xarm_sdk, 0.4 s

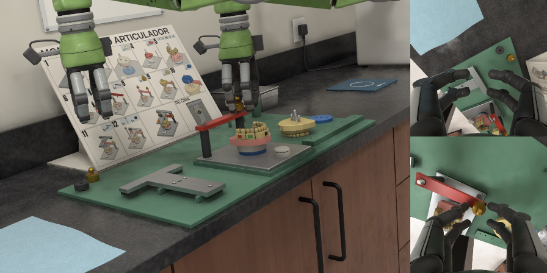R 516 90 105, -1 0 -100, 47 -88 -1, 32, tips 19 -24 147, 18 24 147, -18 23 147, -18 -23 147. L 569 421 148, 0 0 -100, 88 -48 0, 29, tips 18 23 131, 18 -22 130, -18 -22 131, -18 23 131. Base. Camera -199 929 327, 68 -68 -25, -72 -68 -13
right.set_servo_cartesian([515.9, 90.3, 105.0, -179.7, 0.5, 27.8])
right.set_gripper_position(219)
right.move_thumb(18.9, -24.5, 147.1)
right.move_index(18.4, 24.0, 146.6)
right.move_middle(-18.4, 23.4, 146.7)
right.move_ring(-18.4, -23.5, 146.9)
left.set_servo_cartesian([569.0, 420.9, 148.4, -179.9, 0.3, 61.6])
left.set_gripper_position(193)
left.move_thumb(18.4, 22.5, 130.6)
left.move_index(18.4, -22.1, 130.5)
left.move_middle(-18.4, -22.3, 130.7)
left.move_ring(-18.4, 22.6, 130.6)
base.move(0.0, 0.0, 0.0)

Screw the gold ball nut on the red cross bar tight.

right.set_servo_cartesian([526.8, 94.2, 106.0, -179.8, 0.1, 42.2])
right.set_gripper_position(218)
right.move_thumb(18.8, -24.9, 146.8)
right.move_index(18.4, 24.2, 146.9)
right.move_middle(-18.4, 23.7, 146.8)
right.move_ring(-18.4, -23.4, 147.0)
left.set_servo_cartesian([569.1, 420.8, 148.4, -179.9, 0.3, 61.6])
left.move_thumb(18.4, 22.1, 130.0)
left.move_index(18.4, -22.3, 130.6)
left.move_middle(-18.4, -22.2, 130.8)
left.move_ring(-18.4, 22.0, 130.9)
base.move(-0.1, 0.0, 0.0)
